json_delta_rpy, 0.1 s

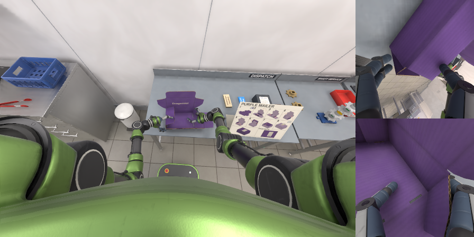R 593 -78 31, 53 68 -51, 85 -43 31, 75, tips 0 -45 145, 12 48 146, -12 47 147. L 462 110 88, 23 -62 -75, 62 -50 61, 99, tips 0 61 145, 12 -55 147, -12 -55 147. Base. Camera 92 5 944, 44 3 -90, 7 -100 0

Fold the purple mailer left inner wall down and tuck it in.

{"right": {"grip": 0.45}, "left": {"thumb": {"thumb_x": 0.0, "thumb_y": -1.3, "thumb_z": 0.9}}}
